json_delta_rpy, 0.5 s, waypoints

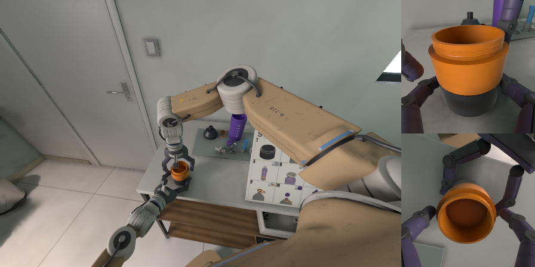R 451 -163 73, 0 0 -100, 46 89 0, 92, tips 0 -55 146, 0 54 147. L 451 -163 24, 53 -82 -24, -84 -54 0, 72, tips 0 47 146, 0 -42 147. Base. Head -33 39. Camera 93 -47 577, 65 -42 -63, -54 -84 0

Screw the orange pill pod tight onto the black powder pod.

{"right": {"position": {"x": -2.4, "y": -0.1, "z": 0.8}, "rotation": {"roll": 0.2, "pitch": 0.0, "yaw": 56.3}, "grip": 0.74, "thumb": {"thumb_x": 0.0, "thumb_y": 0.1, "thumb_z": 0.0}, "index": {"index_x": 0.0, "index_y": 0.9, "index_z": -0.8}}, "left": {"position": {"x": 0.1, "y": -0.1, "z": 0.0}, "rotation": {"roll": 0.0, "pitch": 0.0, "yaw": 0.6}, "grip": 0.46, "thumb": {"thumb_x": 0.0, "thumb_y": -22.7, "thumb_z": -2.8}, "index": {"index_x": 0.0, "index_y": 34.9, "index_z": -8.0}}, "base": {"forward": 0.4, "left": -0.5, "turn_left": 0.0}}
